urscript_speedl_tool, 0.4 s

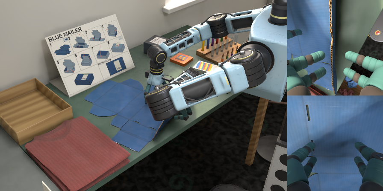R 57 965 1354, -1 100 0, -50 0 -87, 82, tips 19 -49 131, 19 49 132, -19 52 132, -19 -51 132. L 122 948 1200, -30 94 18, 79 35 -50, 34, tips 19 25 110, 19 -25 109, -19 -25 109, -19 25 110. Base. Camera 1807, 0 58 82, 100 0 0

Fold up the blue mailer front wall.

speedl(in_tool([-0.001, 0.000, 0.001, 0.00, 0.00, 0.00]), a=5) # right
rq_move(56) # right
set_thumb([0.000, 0.000, 0.000]) # right
set_index([0.000, 0.000, 0.000]) # right
set_middle([0.000, 0.000, 0.000]) # right
set_ring([0.000, -0.001, -0.002]) # right
speedl(in_tool([-0.001, 0.000, 0.028, 0.00, 0.00, 0.00]), a=5) # left
rq_move(216) # left
set_thumb([0.000, -0.019, 0.000]) # left
set_index([0.000, 0.016, 0.000]) # left
set_middle([0.000, 0.016, 0.000]) # left
set_ring([0.000, -0.015, 0.000]) # left
set_base([0.000, 0.000, 0.000])
